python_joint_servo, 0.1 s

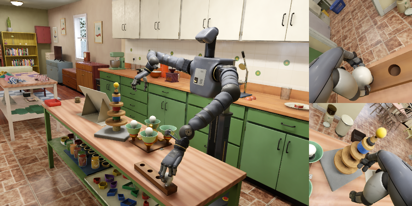R joints 111 53 -105 126 -116 77 -97, 498 -188 331, 0 0 -100, 99 -10 0, 55, tips 14 12 124, 24 82 125, 6 82 125, -10 40 66, -22 39 60. L joints 78 53 -117 56 73 -24 48, 640 523 66, 0 0 -100, -93 -37 0, 39, tips 15 -19 124, 24 -73 125, 6 -74 125, -10 -40 63, -21 -40 56. Torso joints 743. Base. Camera 1110 1330 663, -42 -87 -26, -90 43 3
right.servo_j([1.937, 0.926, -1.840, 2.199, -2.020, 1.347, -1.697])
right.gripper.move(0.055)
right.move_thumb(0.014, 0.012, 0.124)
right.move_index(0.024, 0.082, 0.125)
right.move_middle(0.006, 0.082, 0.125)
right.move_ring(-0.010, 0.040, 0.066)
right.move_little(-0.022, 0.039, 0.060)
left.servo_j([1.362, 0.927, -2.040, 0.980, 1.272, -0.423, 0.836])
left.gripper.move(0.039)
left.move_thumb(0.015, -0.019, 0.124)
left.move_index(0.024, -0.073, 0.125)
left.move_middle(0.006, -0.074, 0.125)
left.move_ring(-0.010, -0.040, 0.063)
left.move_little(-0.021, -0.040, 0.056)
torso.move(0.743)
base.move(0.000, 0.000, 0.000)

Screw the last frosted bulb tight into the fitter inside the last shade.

right.move_middle(0.006, 0.081, 0.125)
right.move_little(-0.021, 0.039, 0.060)
left.servo_j([1.368, 0.931, -2.039, 0.986, 1.270, -0.428, 0.836])
left.gripper.move(0.024)
left.move_thumb(0.016, -0.030, 0.123)
left.move_index(0.023, -0.066, 0.124)
left.move_middle(0.006, -0.067, 0.123)
left.move_ring(-0.010, -0.040, 0.061)
left.move_little(-0.021, -0.040, 0.054)
